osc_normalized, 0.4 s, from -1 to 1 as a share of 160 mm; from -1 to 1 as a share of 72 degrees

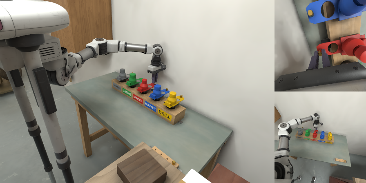R 833 -164 124, 0 0 -100, -99 11 0, 12. Base. Camera -78 -742 640, 68 54 -49, 64 -77 3

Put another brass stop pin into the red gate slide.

[0.000, 0.000, -0.023, 0.000, 0.000, 0.000, 0.99, 0.000, 0.000, 0.000]
